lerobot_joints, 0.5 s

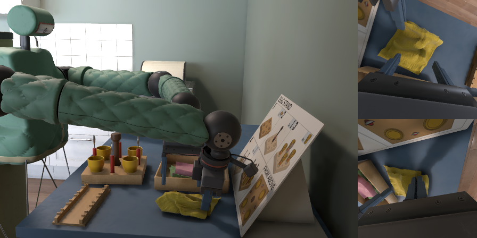R joints 106 50 -117 68 -60 86 4, 896 -507 34, -16 23 -96, 13 -96 -25, 3. L joints 92 -8 -91 63 98 -63 -7, 819 -430 53, 6 -44 -90, -98 -22 4, 84. Torso joints 462. Base. Camera 994 -1276 419, -21 95 -22, 98 22 2
{"right_j1.pos": 106.5, "right_j2.pos": 50.2, "right_j3.pos": -117.5, "right_j4.pos": 68.4, "right_j5.pos": -59.8, "right_j6.pos": 86.0, "right_j7.pos": 4.0, "right_grip.pos": 3, "left_j1.pos": 92.2, "left_j2.pos": -8.3, "left_j3.pos": -91.1, "left_j4.pos": 63.0, "left_j5.pos": 97.5, "left_j6.pos": -63.5, "left_j7.pos": -6.9, "left_grip.pos": 76, "t1.pos": 462.4, "forward.pos": 0.0, "left.pos": 0.0, "turn_left.pos": 0.0}

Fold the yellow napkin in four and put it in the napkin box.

{"right_j1.pos": 106.4, "right_j2.pos": 50.2, "right_j3.pos": -117.5, "right_j4.pos": 68.4, "right_j5.pos": -59.8, "right_j6.pos": 86.0, "right_j7.pos": 4.0, "right_grip.pos": 5, "left_j1.pos": 94.5, "left_j2.pos": -8.1, "left_j3.pos": -92.7, "left_j4.pos": 67.2, "left_j5.pos": 95.2, "left_j6.pos": -62.5, "left_j7.pos": 15.3, "left_grip.pos": 59, "t1.pos": 462.6, "forward.pos": 0.0, "left.pos": 0.0, "turn_left.pos": 0.0}
